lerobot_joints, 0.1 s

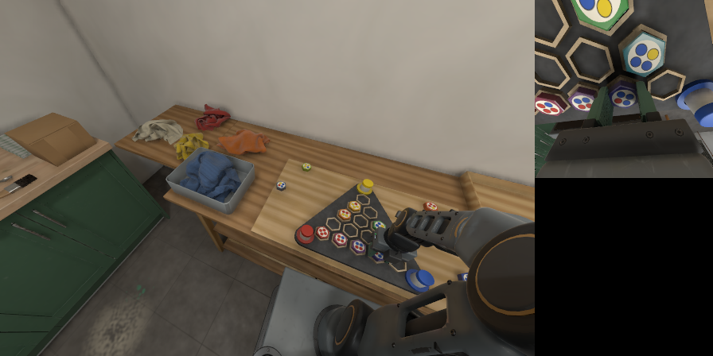R joints 16 0 144 0 36 -13, 314 -72 48, -1 0 -100, -4 -100 0, 38. Torso joints 511. Base. Camera 12 194 635, 60 23 -76, 36 -93 0
{"j1.pos": 15.7, "j2.pos": 0.4, "j3.pos": 143.8, "j4.pos": -0.5, "j5.pos": 36.1, "j6.pos": -12.9, "grip.pos": 40, "t1.pos": 511.4, "forward.pos": 0.0, "left.pos": 0.0, "turn_left.pos": 0.0}

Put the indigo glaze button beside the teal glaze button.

{"j1.pos": 15.7, "j2.pos": 0.8, "j3.pos": 143.9, "j4.pos": -0.5, "j5.pos": 35.5, "j6.pos": -12.9, "grip.pos": 32, "t1.pos": 511.4, "forward.pos": 0.0, "left.pos": 0.0, "turn_left.pos": 0.0}
